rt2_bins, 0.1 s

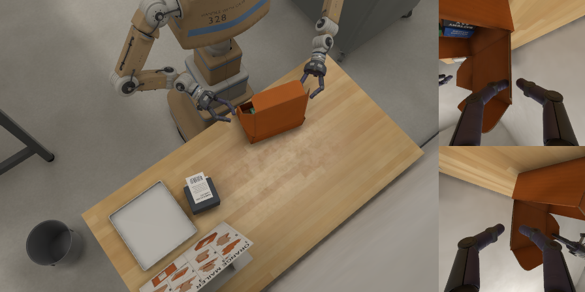R 382 -155 142, 85 46 -23, -51 83 -23, 24, tips 0 -21 146, 0 20 147. L 468 170 179, 67 -70 -23, 74 65 18, 11, tips 0 15 145, 0 -12 145. Base. Camera 934 -560 1613, -29 19 -94, 49 87 3

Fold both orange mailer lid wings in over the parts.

0 135 133 130 129 129 125 229 128 129 126 128 125 126 128 128 128 128 128 128 225 128 128 128 128 128 128 128 128 128
